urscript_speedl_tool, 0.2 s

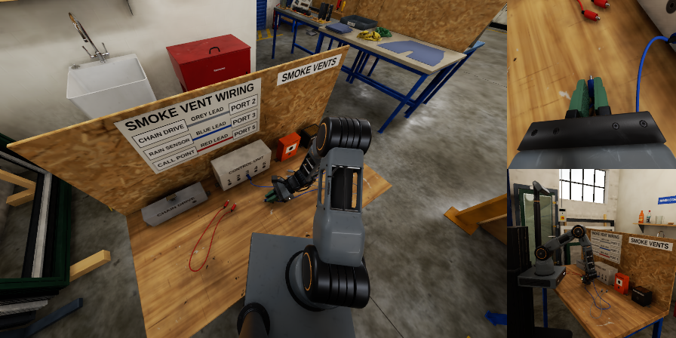R 76 723 350, -76 61 -22, -29 -1 96, 12. Base. Head 6 54. Camera 754, 0 81 58, 100 0 0

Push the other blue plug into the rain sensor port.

speedl(in_tool([-0.001, 0.046, -0.137, -0.38, -0.12, 0.30]), a=5)
rq_move(254)
set_base([0.000, 0.000, 0.00])
set_head([0.00, 0.00])
